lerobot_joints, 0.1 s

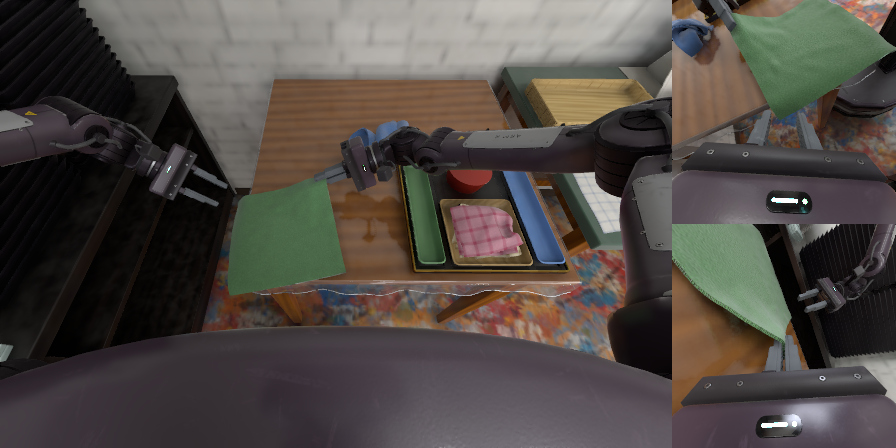R joints 88 29 -127 77 14 48 -174, 527 38 757, -16 93 -34, 29 38 88, 3. L joints 108 60 -137 83 -36 56 -174, 497 281 742, -8 -73 -68, -87 38 -31, 36. Torso joints 556. Base. Head 0 60. Camera 122 1 1250, 50 0 -87, 0 -100 0
{"right_j1.pos": 87.6, "right_j2.pos": 29.1, "right_j3.pos": -127.1, "right_j4.pos": 77.2, "right_j5.pos": 14.3, "right_j6.pos": 47.7, "right_j7.pos": -173.8, "right_grip.pos": 3, "left_j1.pos": 107.6, "left_j2.pos": 59.6, "left_j3.pos": -137.4, "left_j4.pos": 82.7, "left_j5.pos": -36.1, "left_j6.pos": 56.4, "left_j7.pos": -173.9, "left_grip.pos": 33, "t1.pos": 556.5, "forward.pos": 0.0, "left.pos": 0.0, "turn_left.pos": 0.0, "pan.pos": 0.0, "tilt.pos": 59.9}

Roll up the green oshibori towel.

{"right_j1.pos": 87.6, "right_j2.pos": 29.1, "right_j3.pos": -127.1, "right_j4.pos": 77.1, "right_j5.pos": 14.4, "right_j6.pos": 47.7, "right_j7.pos": -173.8, "right_grip.pos": 4, "left_j1.pos": 108.5, "left_j2.pos": 60.5, "left_j3.pos": -143.6, "left_j4.pos": 83.0, "left_j5.pos": -22.4, "left_j6.pos": 59.5, "left_j7.pos": -174.1, "left_grip.pos": 33, "t1.pos": 556.4, "forward.pos": 0.0, "left.pos": -0.1, "turn_left.pos": 0.0, "pan.pos": 0.0, "tilt.pos": 59.9}
